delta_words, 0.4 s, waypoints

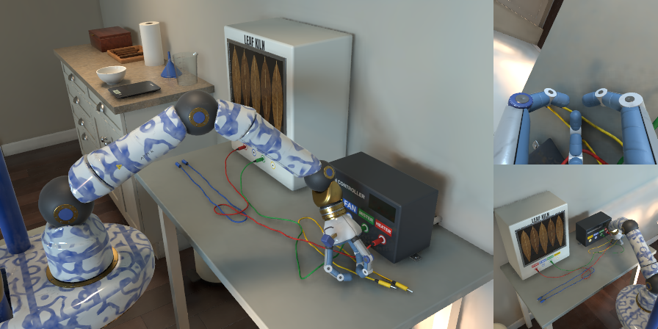R 226 739 846, 31 82 -48, -48 57 67, 22, tips 0 -19 132, 17 10 133, -17 9 133. Base. Camera 758, -2 46 89, 100 5 0

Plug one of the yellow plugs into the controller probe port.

R right 2 down 14 near 3 tipaway 0 open 1t500500500i500500500m500500500 B500500500
